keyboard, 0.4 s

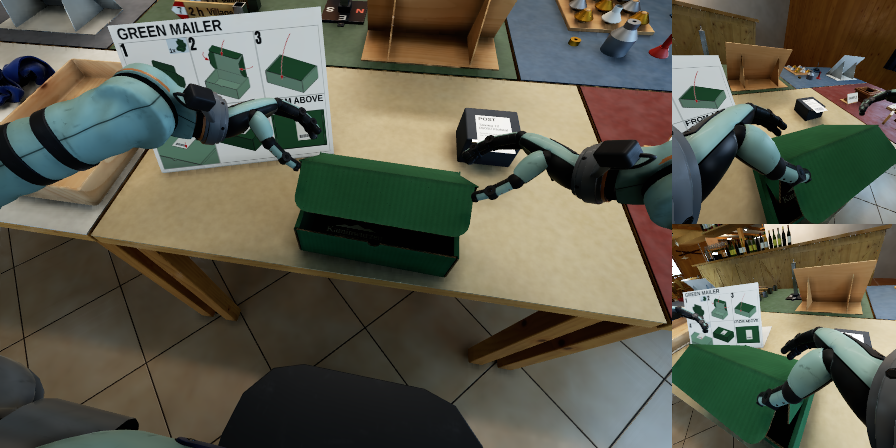R 182 326 280, -79 62 4, 10 6 99, 62, tips 13 2 105, 18 77 105, 3 77 105. L -56 321 336, 75 60 -29, -33 -5 -94, 63, tips 12 -1 104, 17 -77 105, 3 -77 105. Base. Head 11 50. Camera 558, -2 85 53, 100 3 0

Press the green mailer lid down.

R> a3 f2 k6 e4 j1 L> d3 f6 s3 k6 q3 j2
